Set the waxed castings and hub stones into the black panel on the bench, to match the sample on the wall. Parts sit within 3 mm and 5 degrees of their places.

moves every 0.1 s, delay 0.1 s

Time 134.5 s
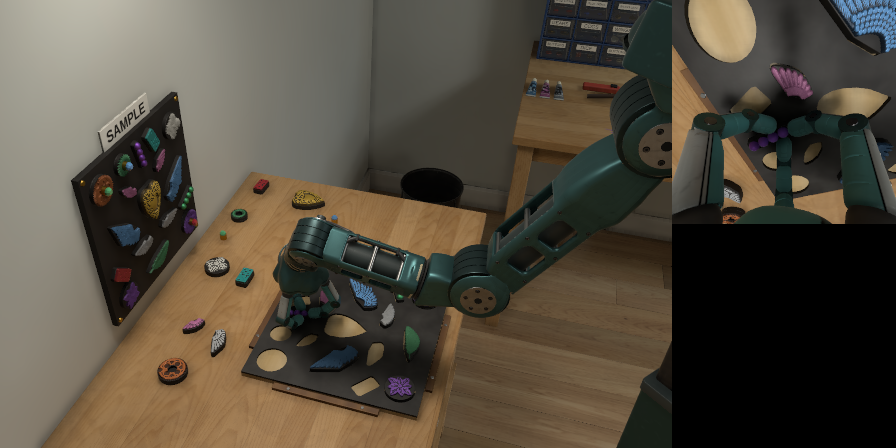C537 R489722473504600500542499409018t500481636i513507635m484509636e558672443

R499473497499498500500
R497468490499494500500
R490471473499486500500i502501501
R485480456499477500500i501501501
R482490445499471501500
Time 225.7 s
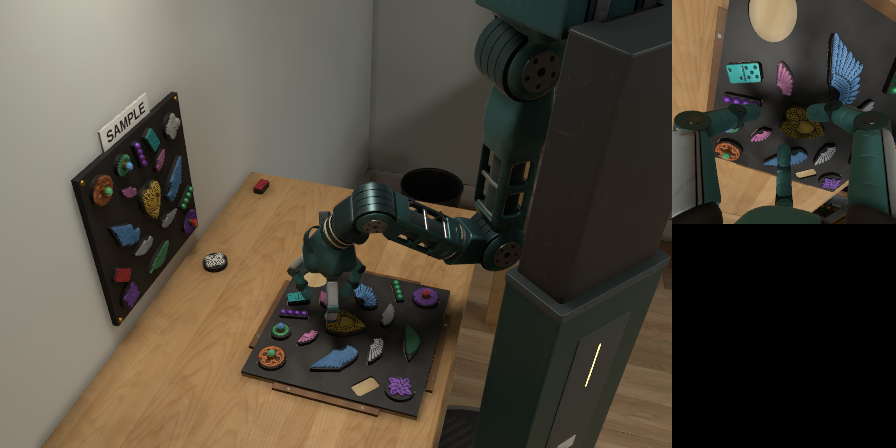C537 R497710473496600500590504456060t500461647i533519646m467519646e571685483

R444499541500528502500
R444500541500528503500
R444500541500528503500
R444500541500528504500
R445500540500527504500
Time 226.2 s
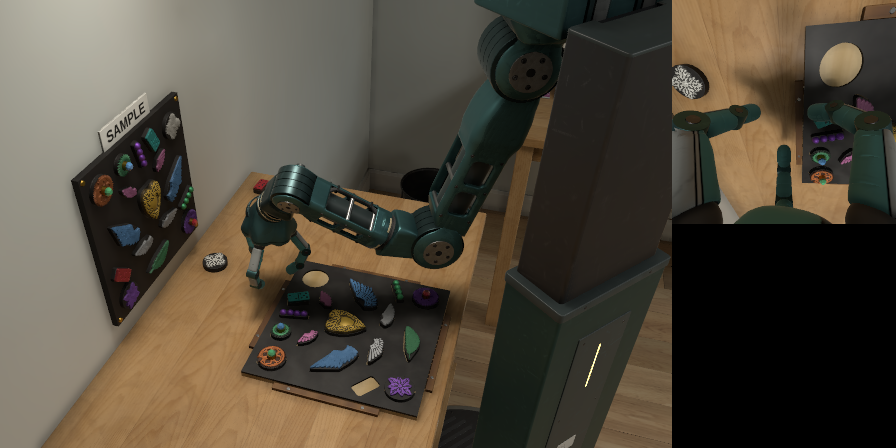C537 R469710494494600501559505419062t500461647i534520646m466520646e543680482

R449501537500525503500
R454503533499523503500
R465509525499518502500
R477515516500511501500
R489516508500506501500
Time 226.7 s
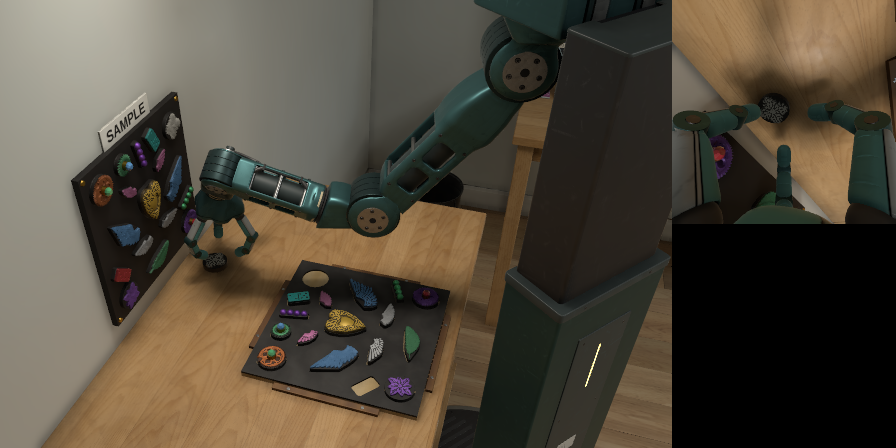C537 R444712511491600502521504402062t500461647i534520646m466520646e518667487

R496511502
R500506499
hold
hold
hold
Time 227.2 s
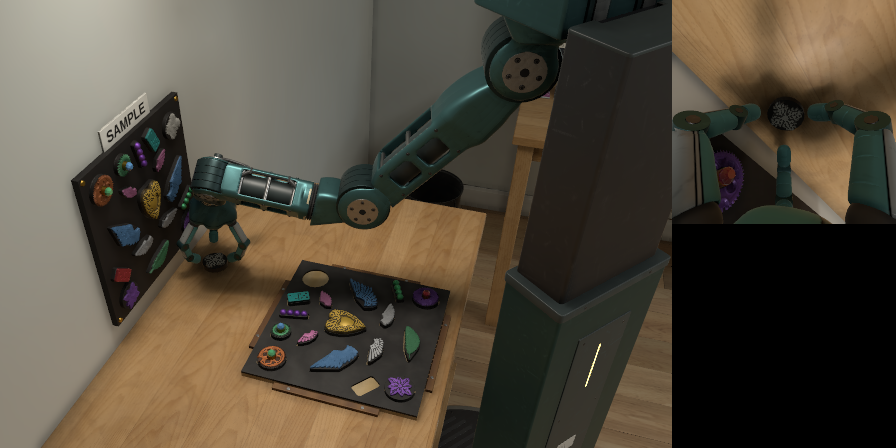C537 R441716513490599503516504401062t500461647i534520646m466520646e515665488

hold
hold
R500500500
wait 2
R499504500t500502497i499500500m501500500
R499509500t500504498i495497499m504497499
R499512500t500501498i498499497m502499497
R500512500t500500501i498499499m502499499
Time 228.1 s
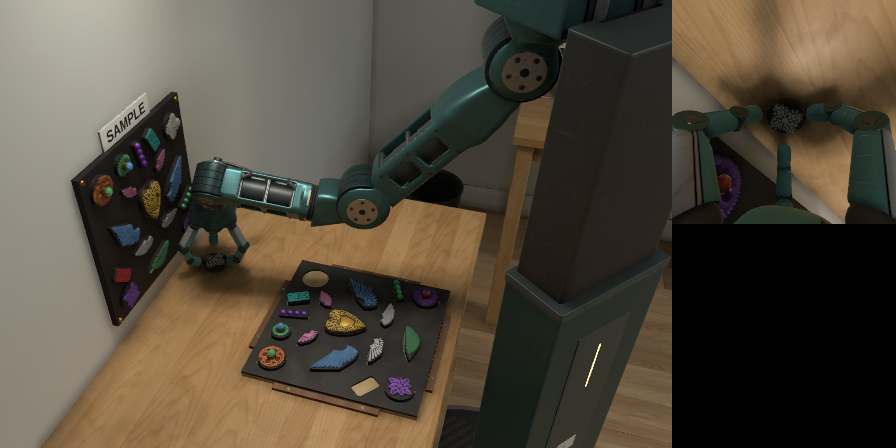C537 R441719513490599503516504401056t500464644i532518645m468518645e515665488

R500510500t500503499i496498499m504497499
R500508500t500500499i501500500m499500500
Rt500502499i497498498m503498498
Rt500498499i503501499m497501499
hold
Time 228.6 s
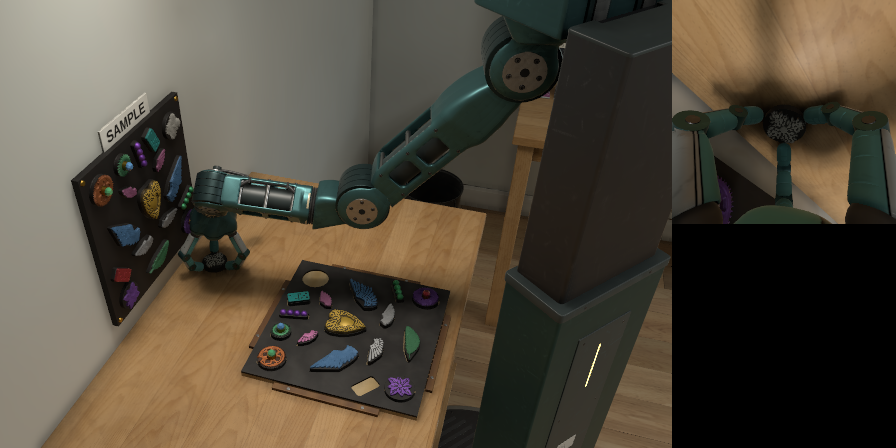C537 R441723513490599503516504401052t500465644i529517643m471517643e515664488

hold
R500501500t500501497i499499496m501499496
R500502500t500505494i496498494m504498494
R500503500
R500503500i496498497m504498497
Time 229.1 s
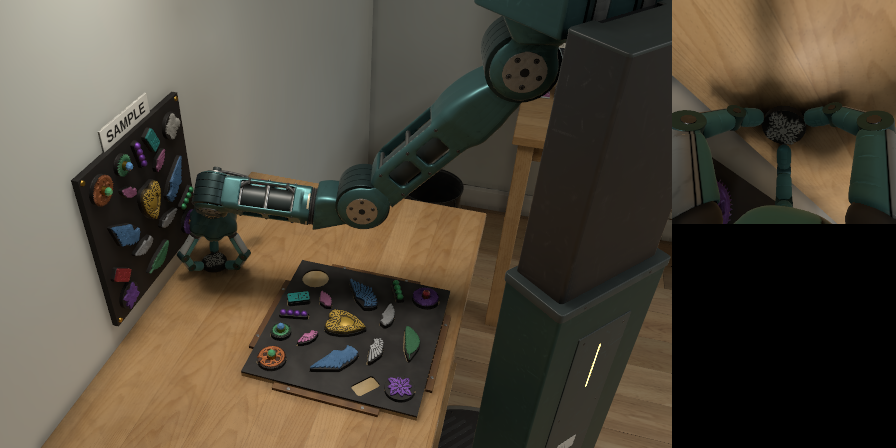C537 R441723513490599503516504401049t500467638i528516638m472516638e515664488

R501503500i496498499m504498499
Rt500499502i500500499m499500500
R504502499t500500503i498499499m502499499
R507502498t500503502i495497498m505497498
R512501497t500505500i494496498m507496497
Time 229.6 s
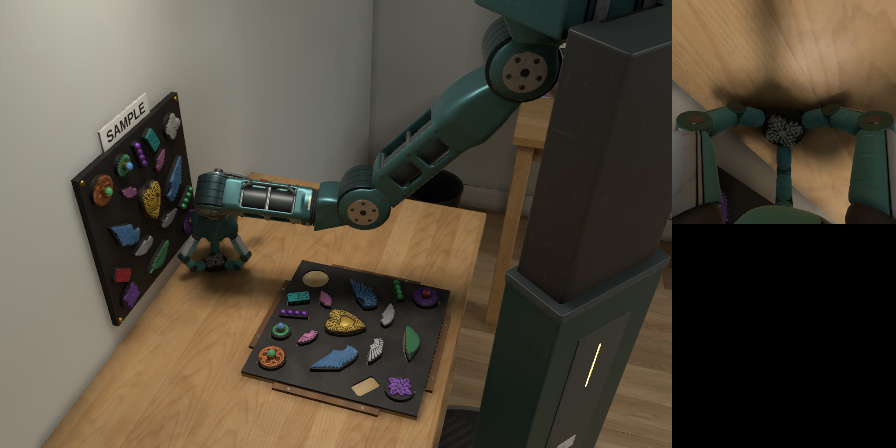C537 R441724513490599503516504401047t500467639i527515636m473516636e516665488

R514501496i495497498
R514502495t500504498m506496498
R510502496m505496498
R506502498
Rt500505498
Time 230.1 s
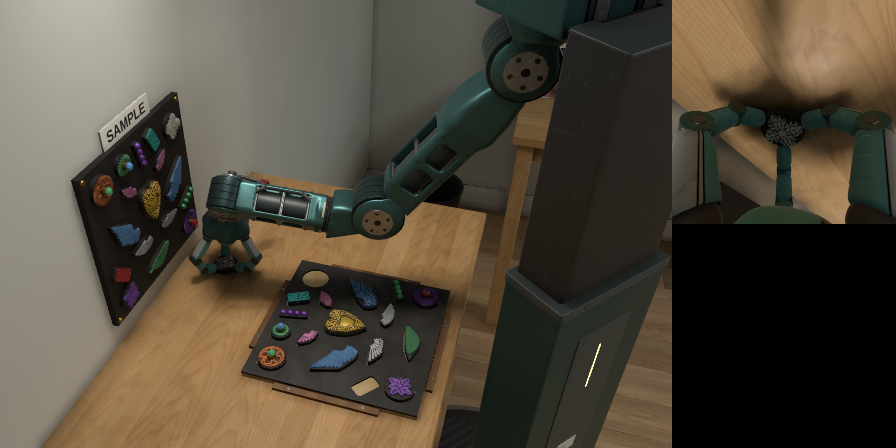C537 R447724511489599503516504401045t500468640i526515636m473515636e521669487

hold
hold
R501501500t500503498i498498499m502498499
R501500500t500499500i499500500m501500500
R500498500i501500500m499500500
R500496500t500498500i502501500m499501501
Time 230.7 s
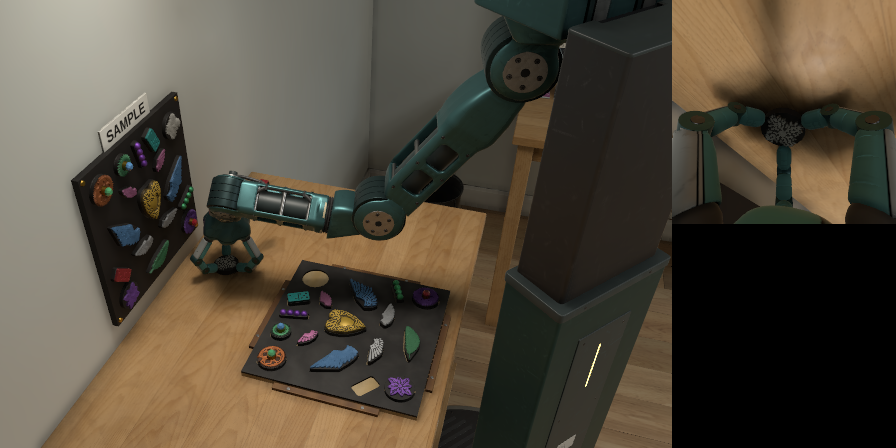C537 R447724511490599503516504401047t500467640i526515637m473515636e522670487

R500489500t500498500i502501501m498501503
R500483500500499499500t500497501i503502503m497502505
R499484501499493495500t500496503i504502505m496502506
R499490501498489492500t500498503i503502505m497501504
R500496501498489492500t500500501i502501503m499501501
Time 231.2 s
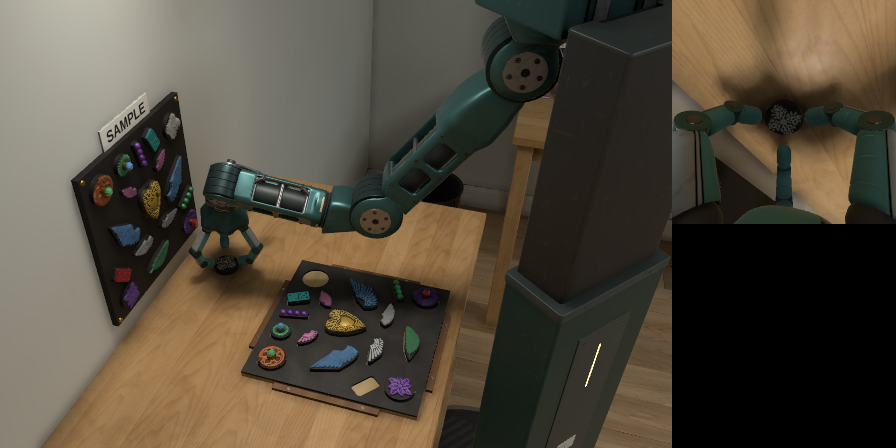C537 R447718511494600501522503402056t500463642i531518641m469518642e521669487

R500499500499492495500
hold
hold
Rt500500501
hold
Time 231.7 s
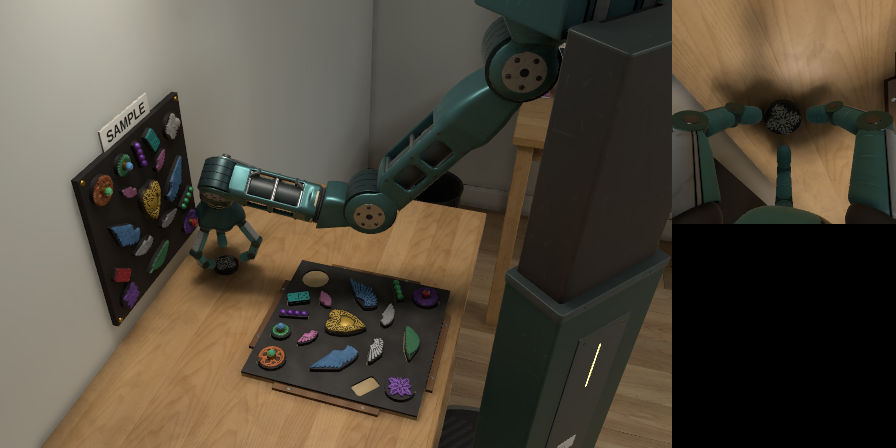C537 R448717511500600500531500405057t500464642i532518643m468518642e518667488

hold
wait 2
R499507499503499501500
R498515499505498502500
R498516499
R499511500502500501500
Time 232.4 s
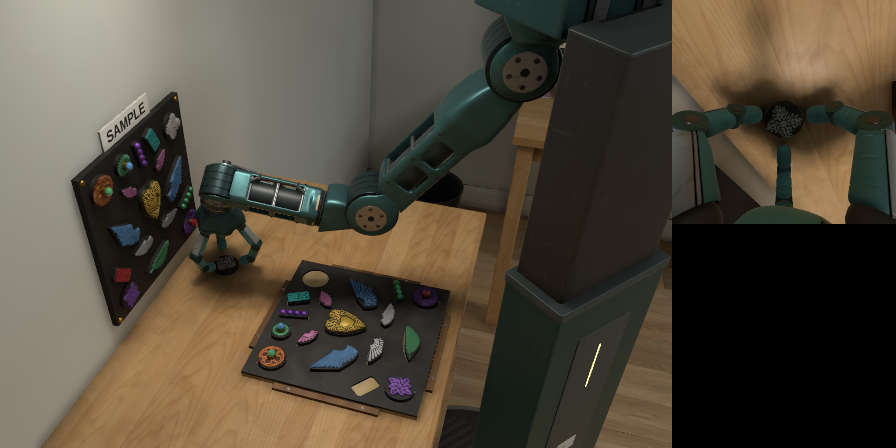C537 R447720511499600503532504405057t500464643i532518643m468518642e519668487

R500505501501500500500
hold
hold
R500500500
Rt500502497i498499496m502499496
R500502500t500505493i496497494m504497494
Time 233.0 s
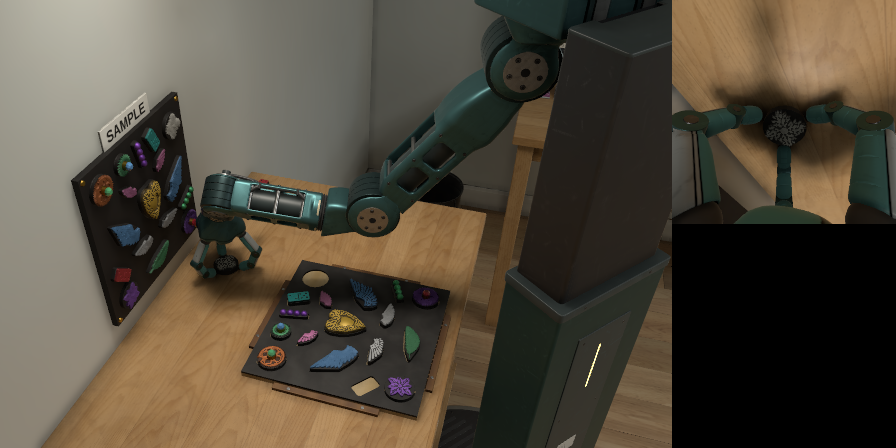C537 R447723511498600505532505406057t500464643i532518642m468518642e519668487

R500503500t500504494i496498495m504497495
Ri496498498m504498498
Ri500500499m499500500
Rt500499504i498499499m502499499
Rt500501504i495497498m505497498
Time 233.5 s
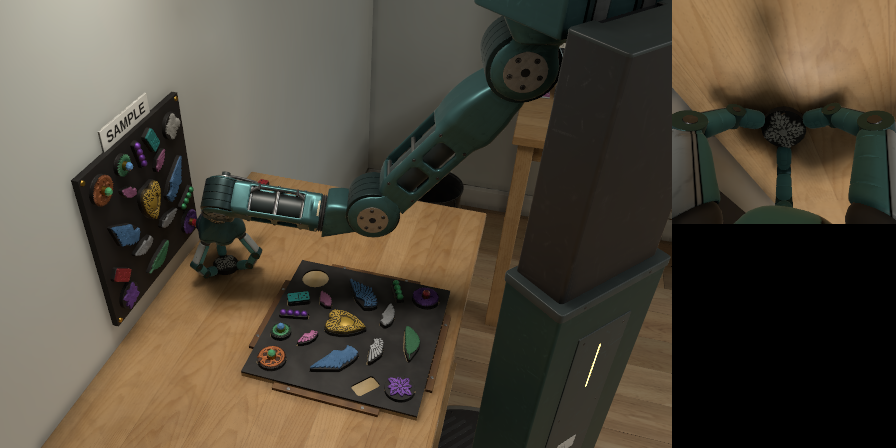C537 R447724511498600505532505406048t500468637i528516637m472516637e519668487

Rt500504501i492495496m508495496
Rt500505499
Rt500505498i493496497
R500499500
R500493500i494496498m506496498
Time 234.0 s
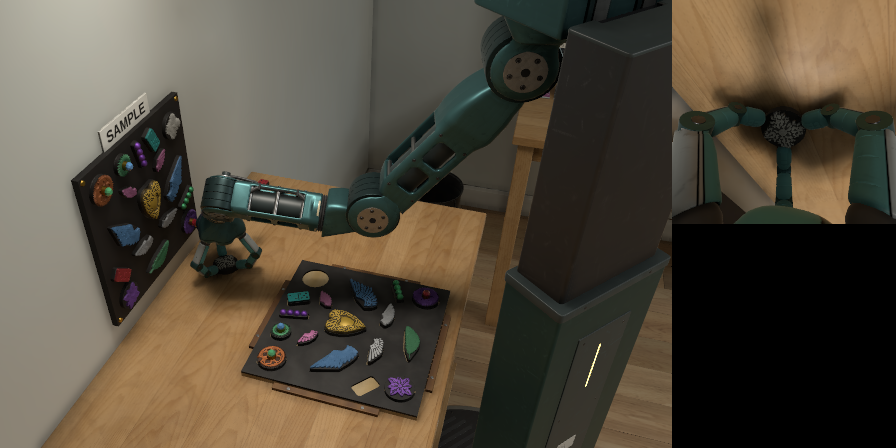C537 R447724511498600505532506406045t500468640i526515636m474515636e519668487

R501484500
R508474498t500505498m506496498
R519469495
R537476490
R554488486500501500500
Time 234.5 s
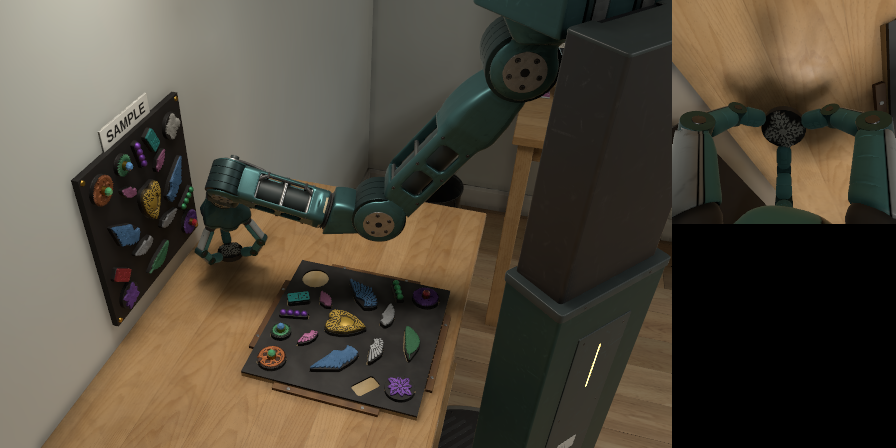C537 R452713510498600505532506406045t500468640i526515637m474515636e522670486

R565497483
R566500483
R561501484500501499500
R553503486
R540509489
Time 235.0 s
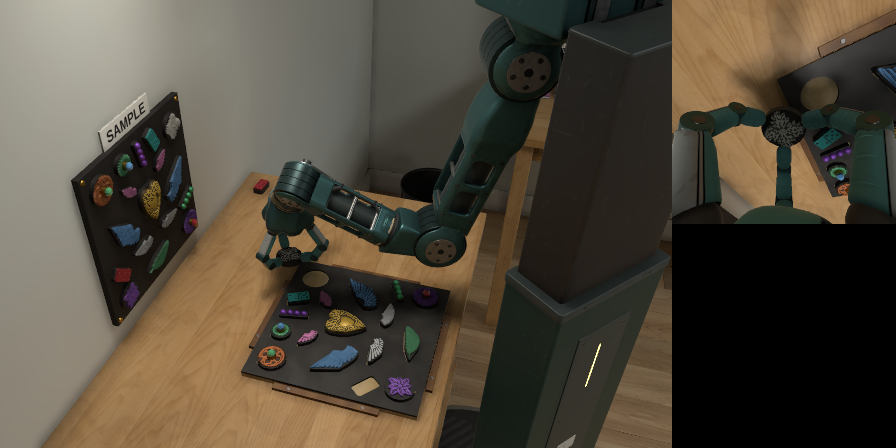C537 R483712502497600505531506405045t500468640i526515637m474515636e548682483

R528514493t500506497i495496498m505496498
R514514496
R505511499i495496498m505496498
R500506500i495495498m505496498
Ri495495498m505496498
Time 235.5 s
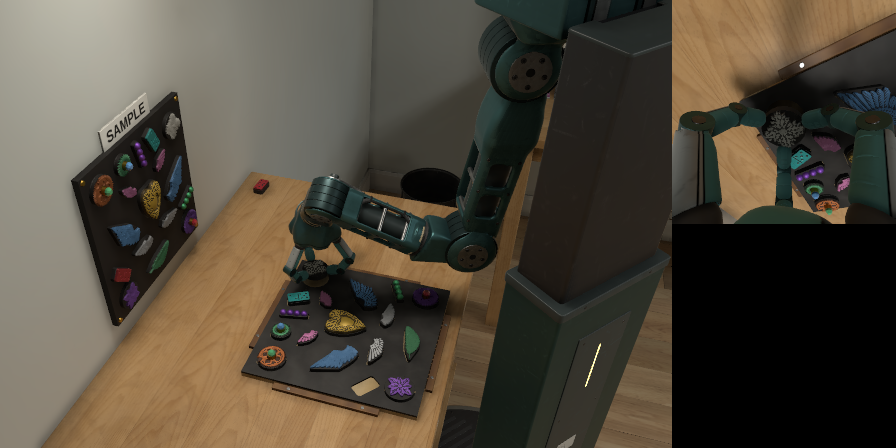C537 R493717500498600505531506405045t500468639i527515637m474515637e561684483

Ri495495498m505496498
R500500500i495495498m505496498
Ri495495498m505496498
Ri495495498m505496498
R500500500i495495498m505496498
Ri495495498m505496498
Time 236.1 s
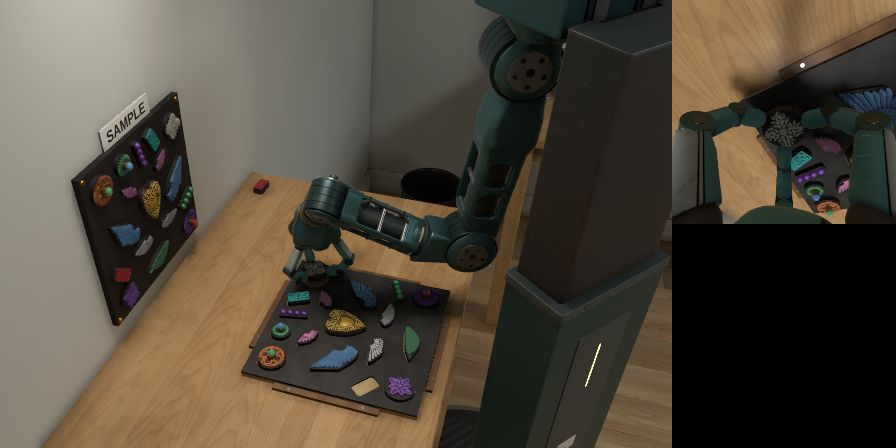C537 R493717500498600505531506405045t500468639i527515637m474515637e561684483

Ri495495497m505496498
Ri495495497m505496498
R500501500i495495497m505496498
R501504500498500499500i495495498m505496498
R501507500497500499500i495495498m505496498
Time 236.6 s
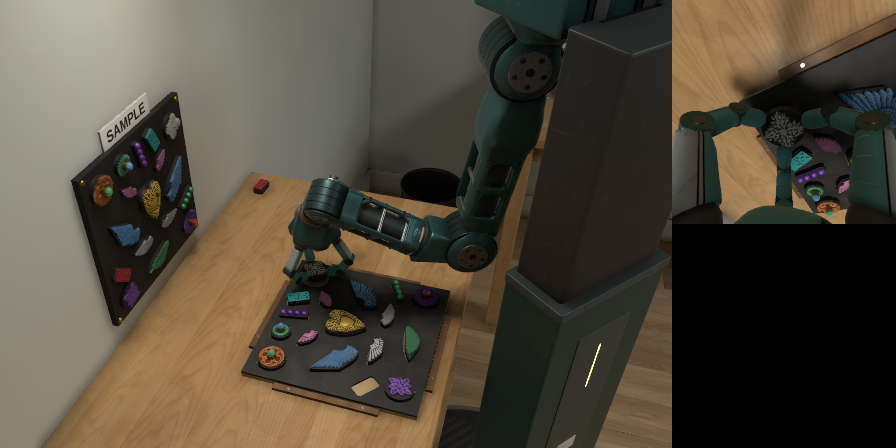C537 R493718500498600505531506405045t500468639i527515637m474515637e561684483

R501508500498500499500i495495498m505496498
R500507500i495495497m504496498
R500506500i495495497m504496498
R500504500i495495497m504496498
R500502500i495495498m504496498
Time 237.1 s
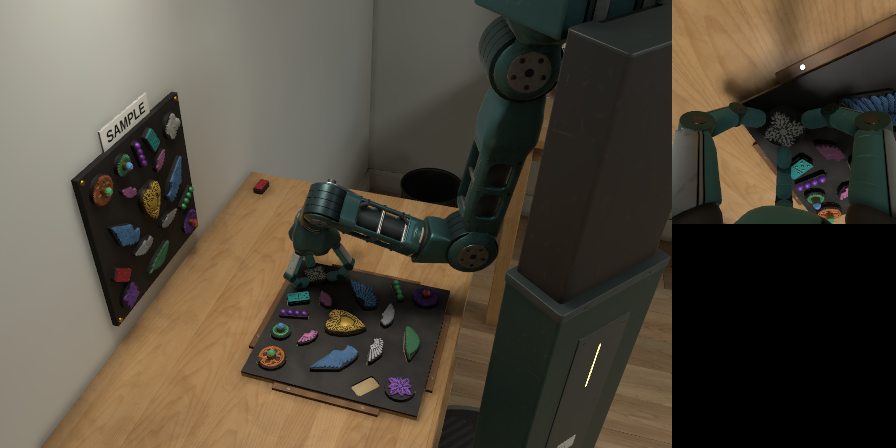C537 R493721500500600503531503405045t500469639i527515638m474515637e561684483

Ri495495498m504496498
Ri496495498m504496498
R500500500i495495497m504496498
Rt500505497i496496498m503497498
Rt500501500i499499500m501499500
R500499500t500499500i501500500m499500500
R500497500t500499500i501501500
R500495500t500498500i502501500m498501500
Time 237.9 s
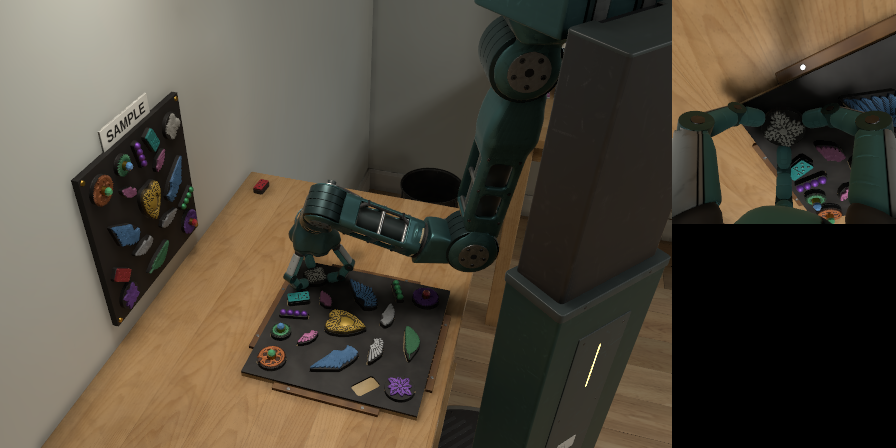C537 R493722499499600503531503405048t500467640i528516638m473516638e562684483

R500489500t500498500i502501500m498501501
R499483502t500496502i503502503m496502503
R495479512t500498501i502501502m498501502
R490479525500501500500
R483486541t500501499
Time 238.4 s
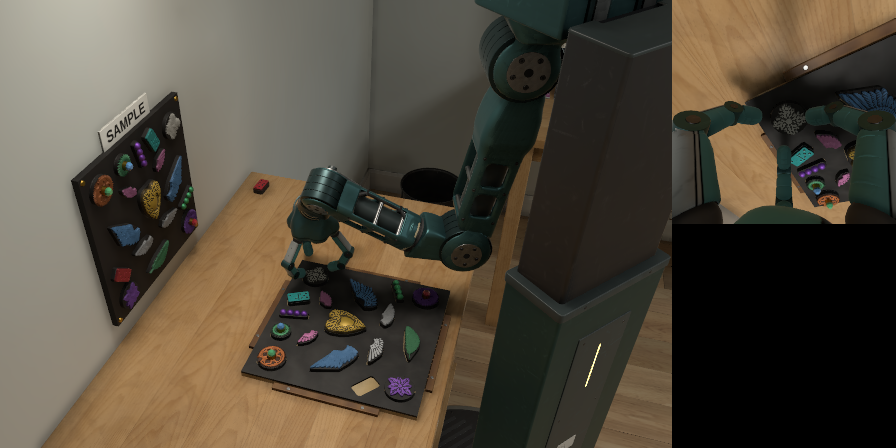C537 R492714503499600503531503405055t500464641i531518640m470518640e559684483

R477494554500502501500t500501500
R475499561500502501500
R475500562500502501500
R475500562500502502500
R475500562
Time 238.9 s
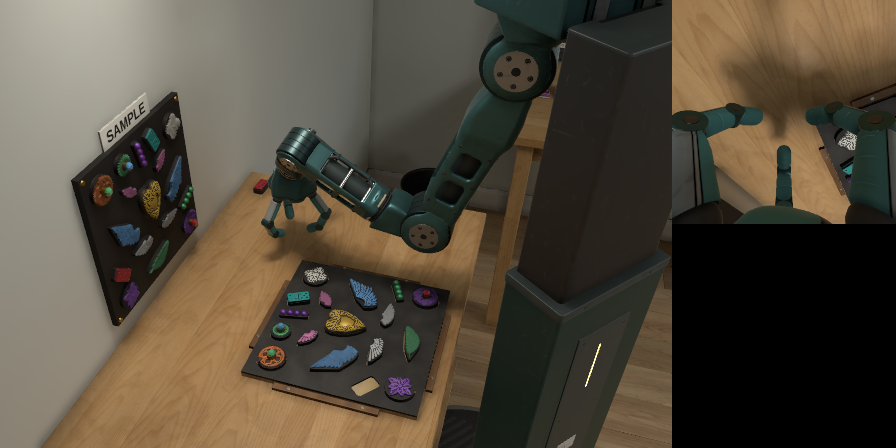C537 R480712530499600502528502404054t500465641i531518640m470518640e545680491

R475500562501502502500
R474500562501502502500
R474500562501502502500
R475500561500502502500
R476502556500502502500
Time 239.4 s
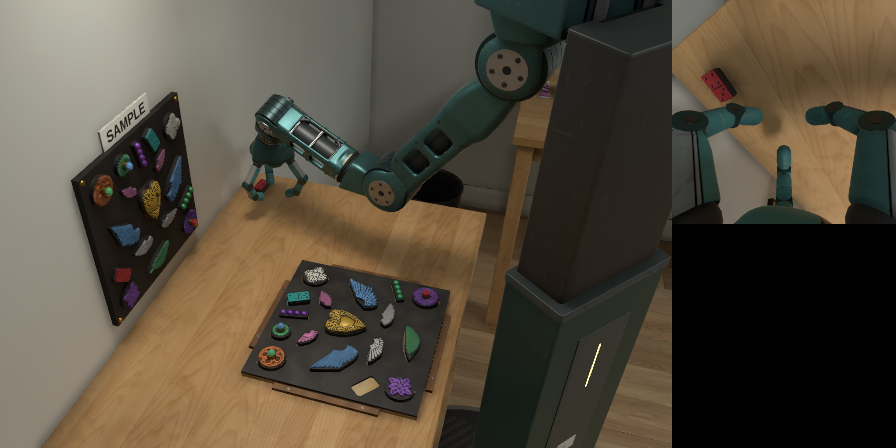C537 R467712562497600501525502403054t500465641i531518640m470518640e529670508

R479504549501502502500
R485510535
R490514522
R495515509
R497511502
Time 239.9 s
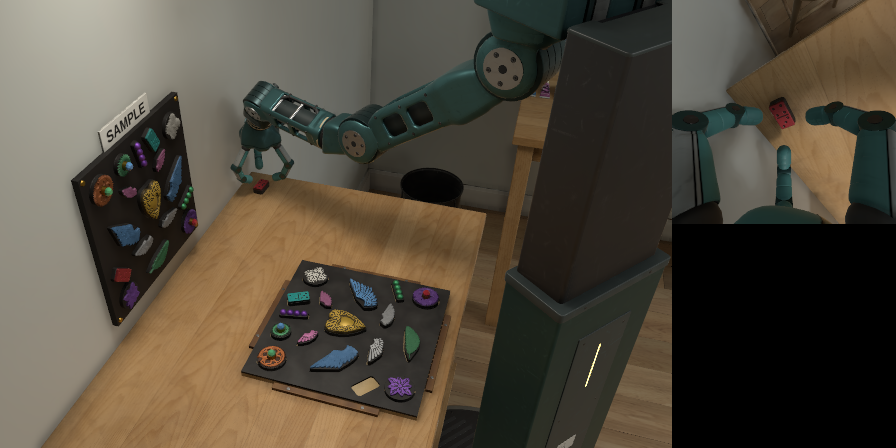C537 R458716581495600501522502403054t500465641i531518640m470518640e518654523

R499507499
hold
hold
hold
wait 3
R500504500t500502499i498499499m502499499
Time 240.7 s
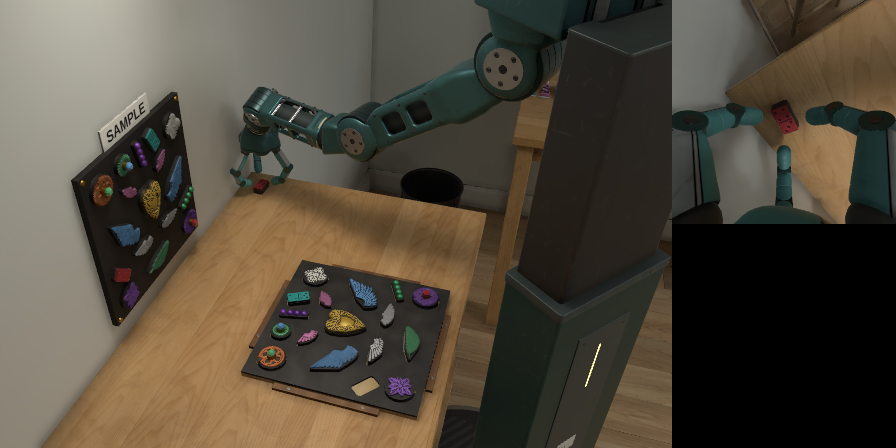C537 R458718581495600502522503403054t500465641i531518640m470518640e517653523

R500509500t500504498i494497498m505497498
R500512500t500501500i498499500m501499500
R500512499t500502499i497498499m503498499
R499510500t500499500i502501500m498501500
R499507500t500499498i502501499
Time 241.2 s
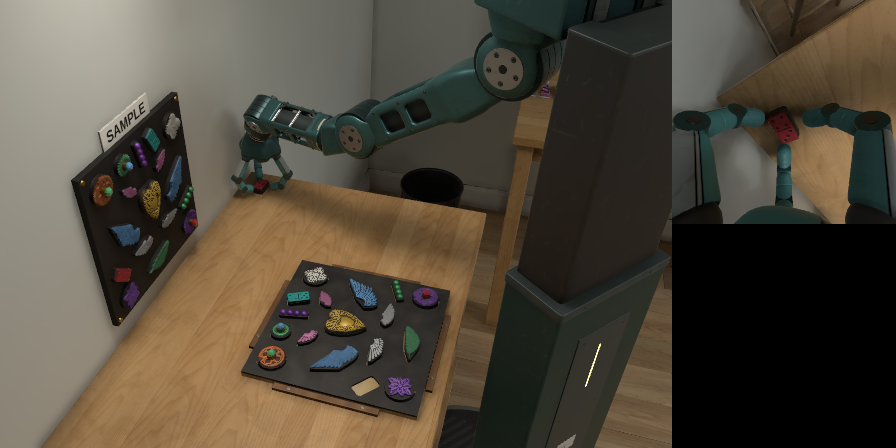C537 R458723581495600502522503403047t500468639i527516639m473516639e516652524

R500503500t500499500
hold
hold
Rt500503498i498499498m502499498
Rt500505497i496497498m504498498
Rm504498498
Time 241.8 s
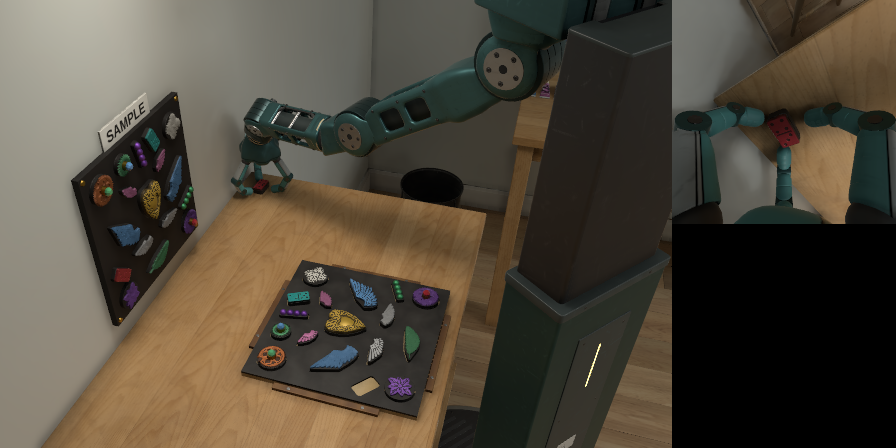C537 R458724581495600502522503403050t500467639i529517638m471517638e516651524

R500502500i496498499m503498499
Ri496497500m505497500
hold
R503500499t500504500
R506500498t500503499i498499498m502499498
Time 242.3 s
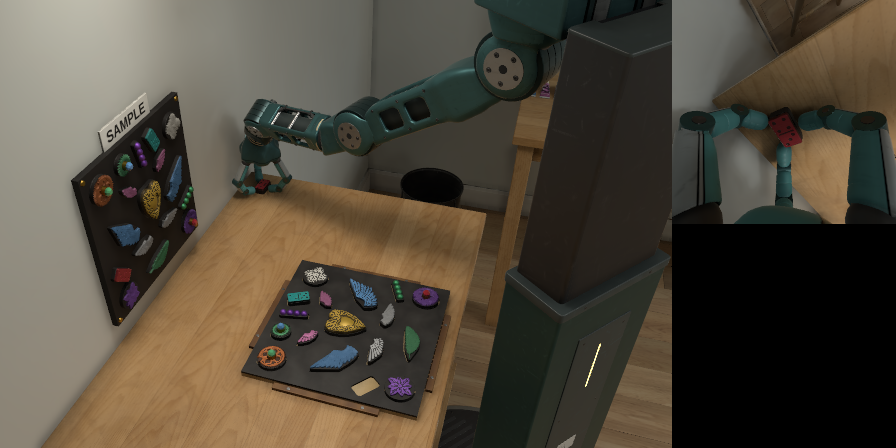C537 R458725581495600502522503403038t500471636i523513636m477513637e516651524

R512501496t500501501i499500500m500500499
R515499495t500499500i498499499m502499499
R518500494t500502499i496498498m504497498
R517500495t500504498i493496497m507496497
R514500496i495497498m505497498
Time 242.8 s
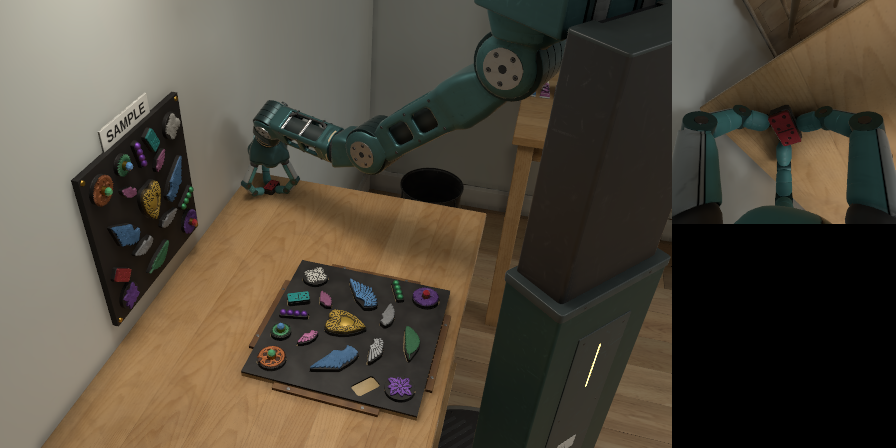C537 R464725579495600502522503403032t500474636i521512636m480512635e522659520

R509500497t500501500i496498499m503498499
R505500499t500499500i497499499m501499500
Ri498499499
R500500500t500498500i499499499m501500500
Rt500501500i499499500m501499500
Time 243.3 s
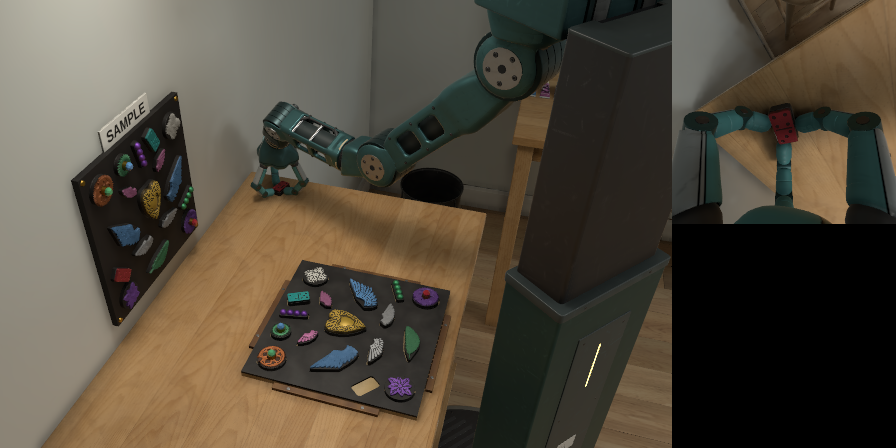C537 R468725578495600502522503403029t500475635i519511635m482510635e526664518

Rt500501501i501500501m498501501
hold
Ri501501500
R500499500t500499500i503502500m497502500
Rt500497500i504502500m496503500
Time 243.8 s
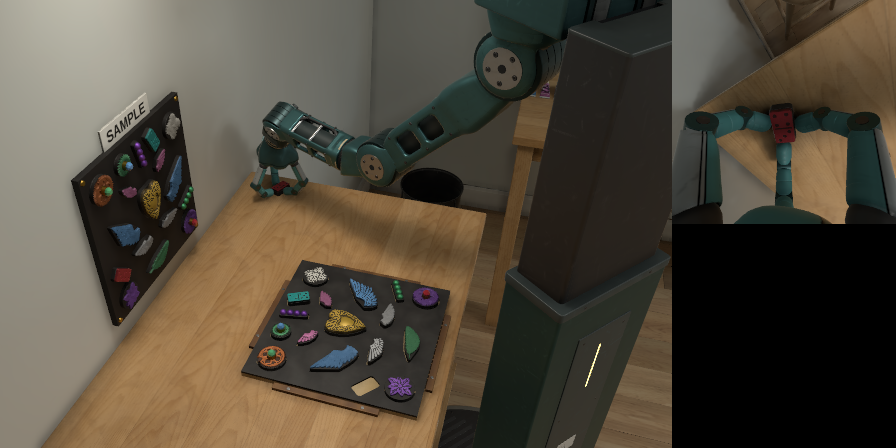C537 R468725578495600502522503403030t500475636i520511636m481511636e526664518

Ri504502500
R500496500i503501501m497502501
R500488500
R500484499500494499500
R499486498500484498500
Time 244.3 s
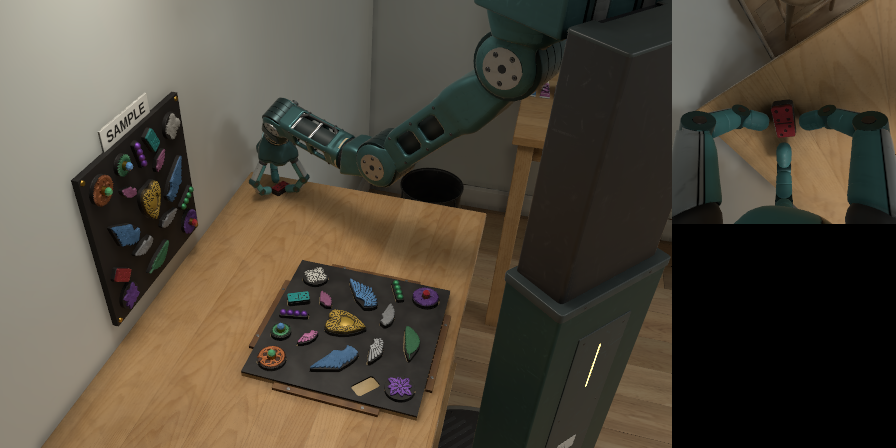C537 R468722578495600502523503403039t500472636i524514637m476514637e526664518

R499492498499478497500
R498497498499478496500
R498499498500482497500
R499500498500488499500
R500500499500494500500
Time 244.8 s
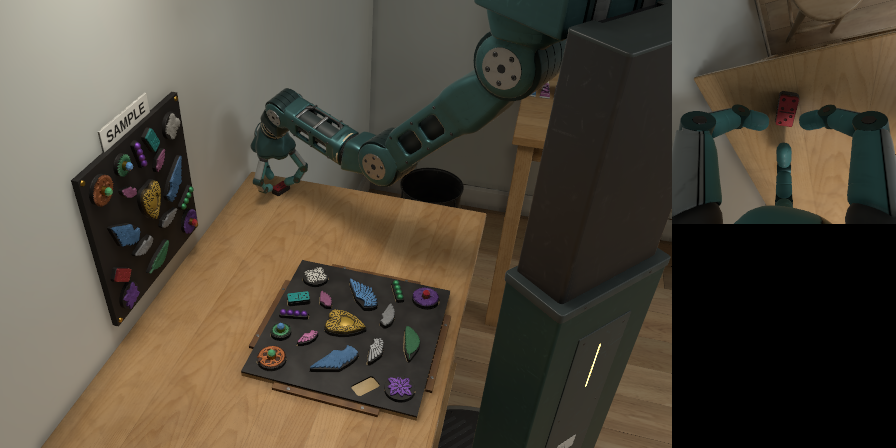C537 R467719577500600501554501416039t500472636i524514637m476514637e527664519

hold
hold
hold
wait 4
R505500505500505500500t500501501i499499500m501499500
R509500510500511500500
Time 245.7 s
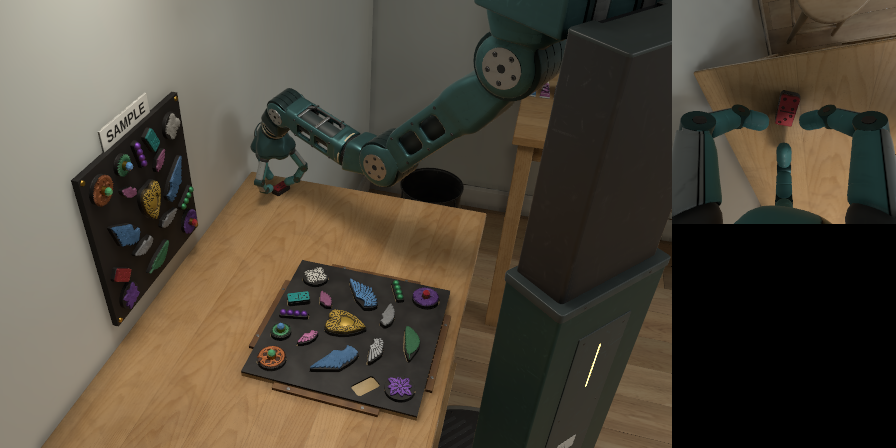C537 R467719577500600501556501417039t500472636i524514637m476514637e528664519

R515499514500519500500t500501500
R519499515500526500500
R525500515500535500500
R529500513500542500500
R530499510500545501500
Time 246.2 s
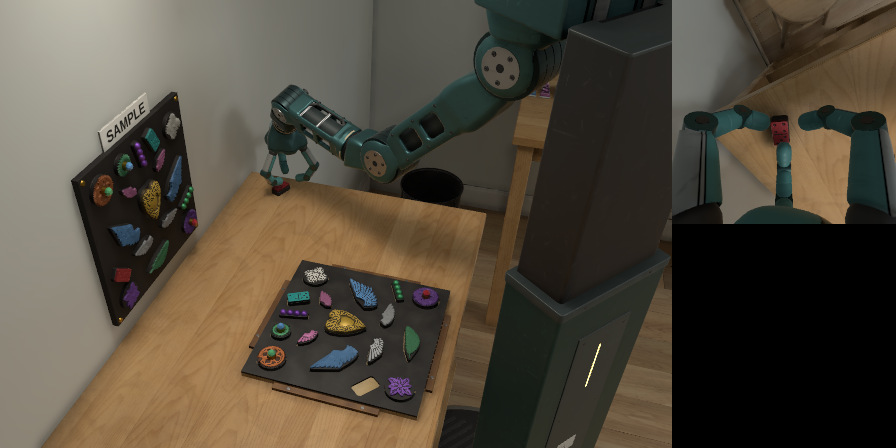C537 R476719583499600500522500402037t500474637i523513637m477513637e528663521

R527499507501545502500
R520498508504544506500
R512496510506543509500
R503494513507542514500
R495493514508540518500
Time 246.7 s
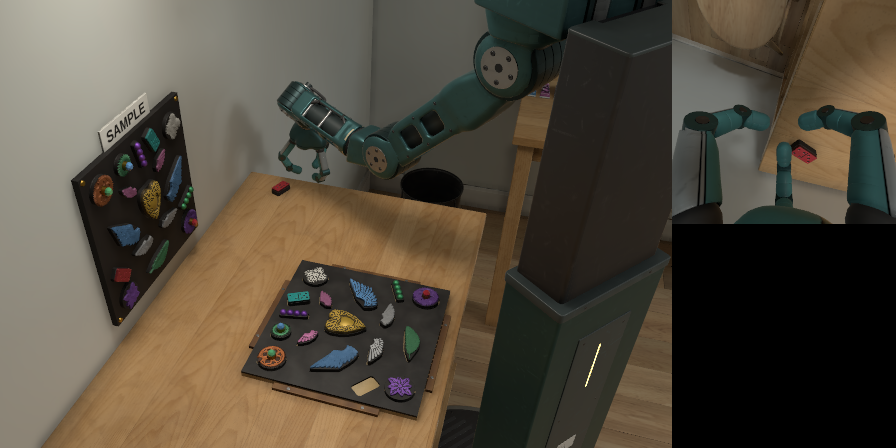C537 R487718588492599507446501416037t500474637i523513637m477513637e529663523

R490494513508539521500
R489494511506538523500
R490494506503538523500
R491495500499539523500
R492497493494539523500
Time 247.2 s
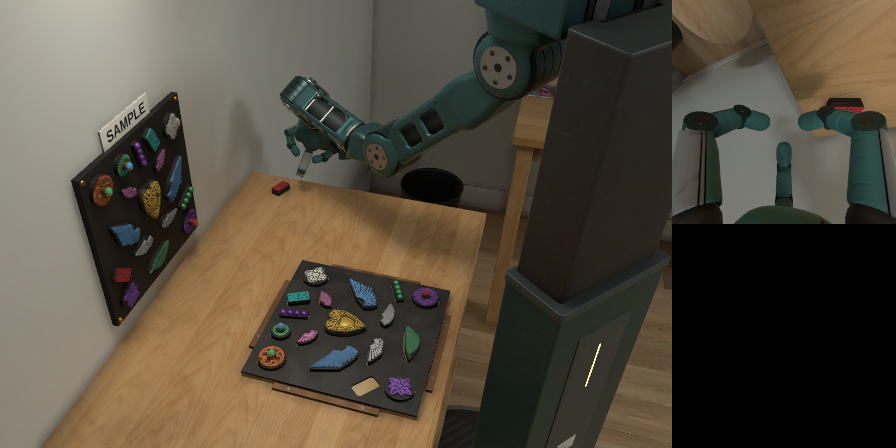C537 R482714595469590531407479469037t500474637i523513637m477513637e530662524

R492498488491538522500
R491499485488538521500
R489499484486538520500
R487500484484538519500
R485500485483537519500
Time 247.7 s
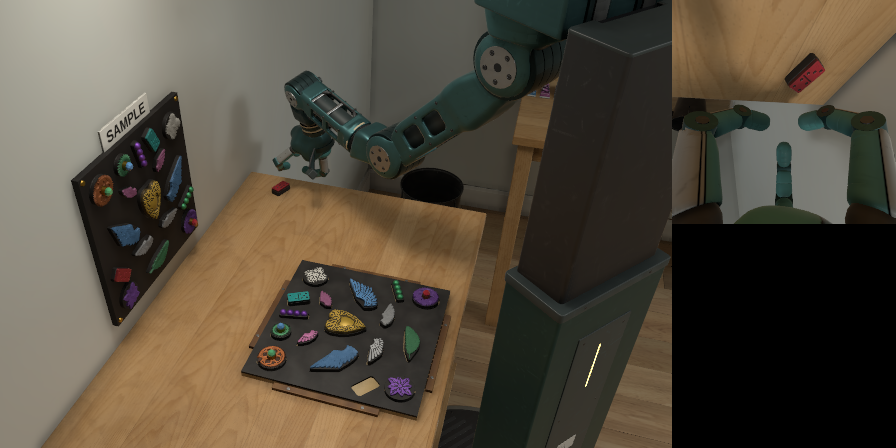C537 R478713589462583541424447537037t500474637i523513637m477513637e531663524

R482500488483537519500
R481500490482538518500
R481500492481538517500
R482501494481538516500
R486502493479538512500
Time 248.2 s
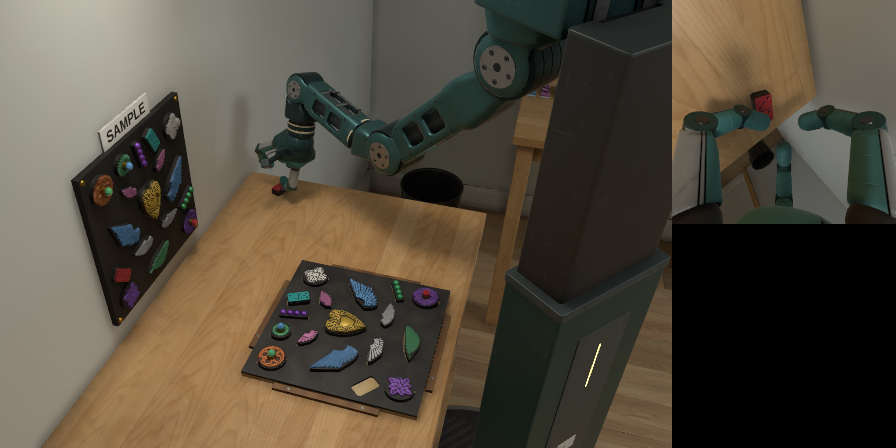C537 R469713582464584540485452586037t500474637i523513637m477513637e531662526

R492503490477538507500
R498504487476537502500
R503506486475537498500
R506506488477538497500
R506506492479540496500
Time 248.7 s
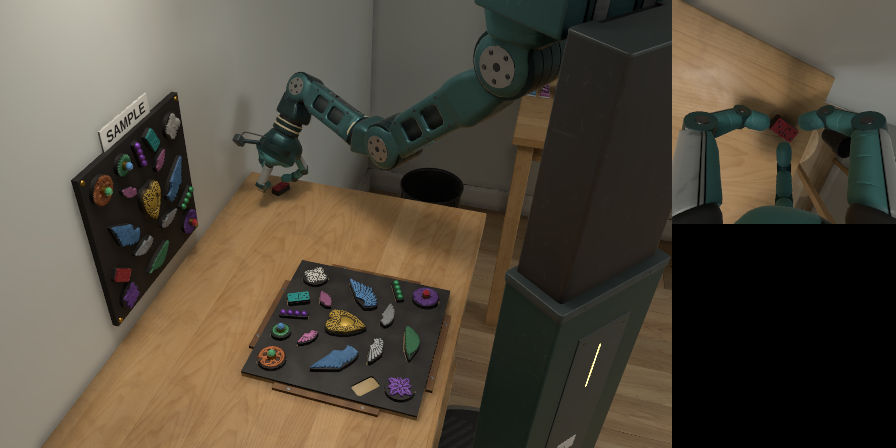C537 R466715576480595524550489586037t500474637i523513637m477513637e530660528

R506506498483541495500
R505504504486542495500
R505503510490540497500
R504503513493537498500
R503502513496530498500
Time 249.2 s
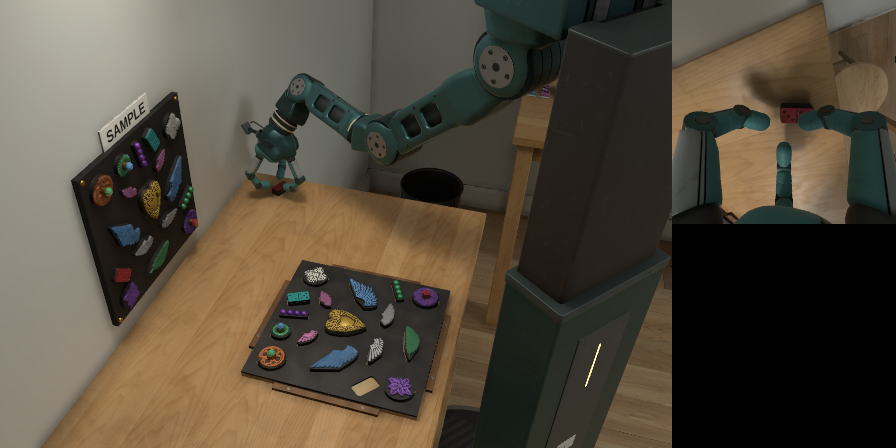C537 R469718576497600504594502533037t500474637i523513637m477513637e530659529

R502501511498523499500
R502500508500515499500
R502500505500509500500
R500500503501504500500
R500500501
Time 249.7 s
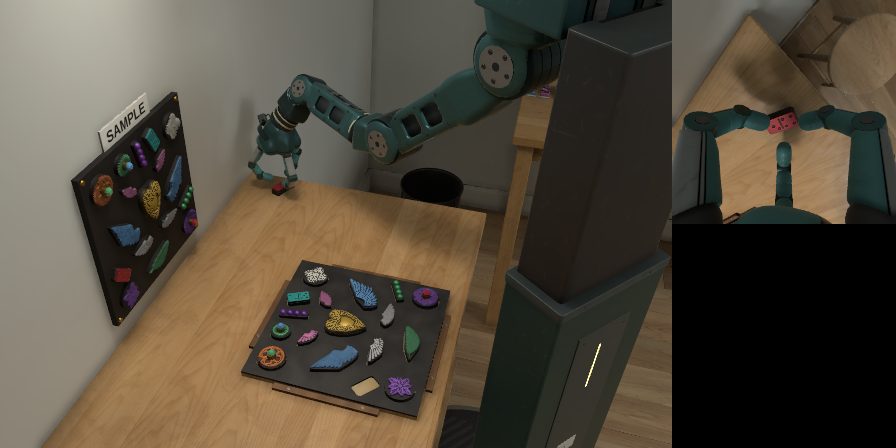C537 R470719581500600500600500496037t500474637i523513637m477513637e531659530

hold
hold
hold
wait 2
R501507500500501500500
R501513499500502500500
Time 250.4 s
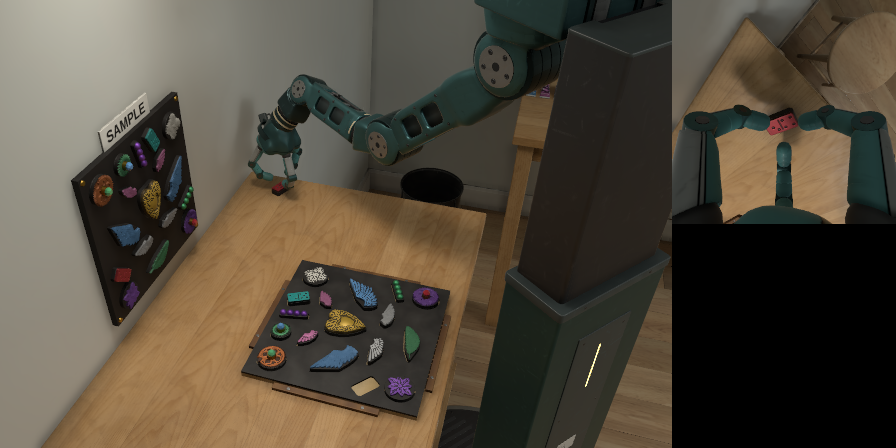C537 R470719581500600501600501495037t500474637i523513637m477513637e531659529

R501514499
R500509500
R499504500500500500500
hold
hold
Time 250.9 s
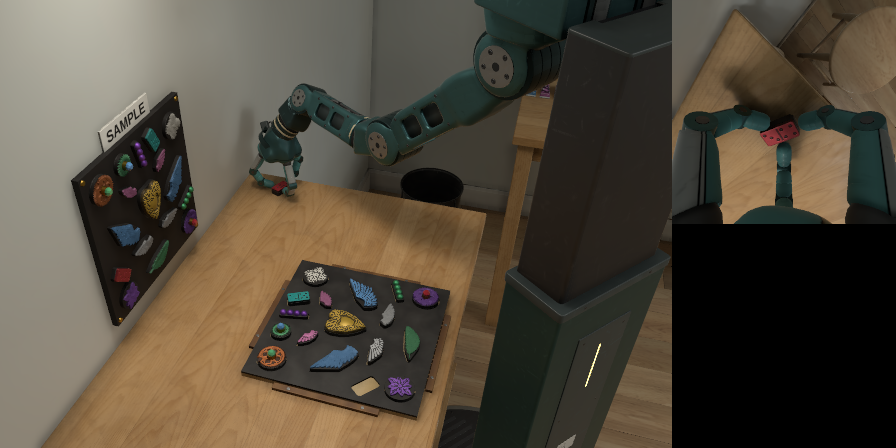C537 R470724581500600500600500493037t500474637i523513637m477513637e531659529

hold
R501501500t500504500i495497500m505497500
R501502500
Rt500504500i495497500
Rt500503500i495497500m505497500
Rt500499499i498499499m502499499
Rt500502497i496498496m505497496
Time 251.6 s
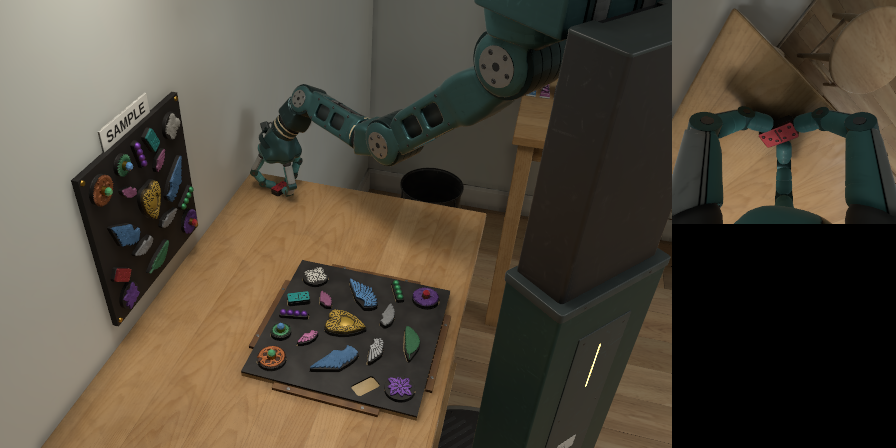C537 R471724581500600500600500493027t500477637i518511637m481511637e531659529

Rt500504496i493496494m508496494
Rt500504498i496498497m505497496
Ri497498499m505497497
R500499500i498498499
R500492500m505496497
